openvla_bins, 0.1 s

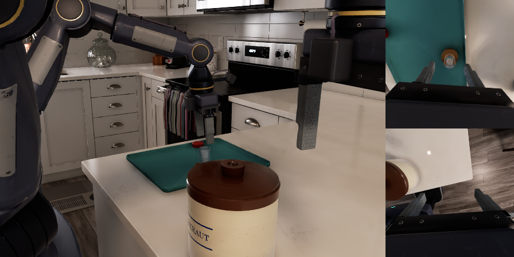R 153 27 353, 0 96 28, 37 26 -89, 110. L 33 18 964, 8 95 31, 32 27 -91, 65. Base. Camera 400, 0 -96 -28

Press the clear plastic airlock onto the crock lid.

128 128 128 128 128 128 255 128 129 128 128 128 127 151 128 128 128
